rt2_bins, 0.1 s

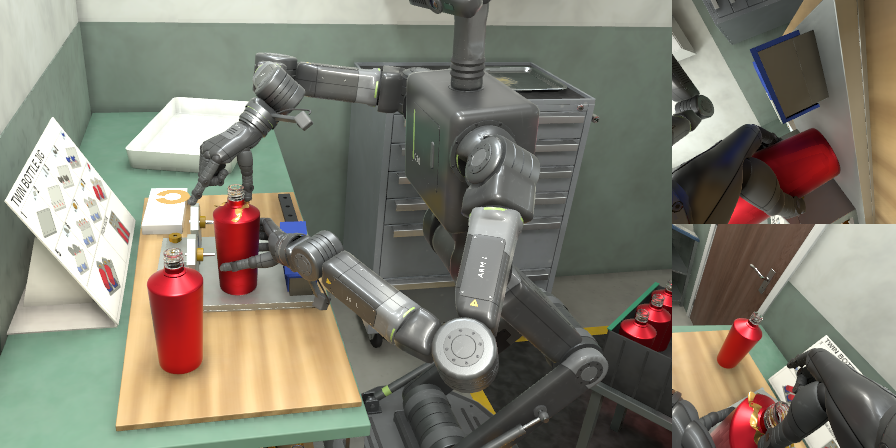R 499 76 231, 18 10 -98, 86 47 21, 71, tips 15 -12 123, 15 106 124, 6 44 75, -10 40 66, -22 39 60. L 476 57 96, 89 -33 -33, 36 93 4, 71, tips 15 -3 125, 21 -91 128, 4 -85 126, -13 -89 121, -28 -103 103. Base. Camera 554 1194 762, -21 -86 -46, -98 21 5

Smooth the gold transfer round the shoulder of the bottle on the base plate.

0 128 128 128 128 128 128 64 128 128 128 128 128 128 128 128 128 128 128 128 128 128 128 128 128 128 128 128 128 107 128 128 128 128 128 128 128 128 128 128 128 128 128 128 128 128 128 128
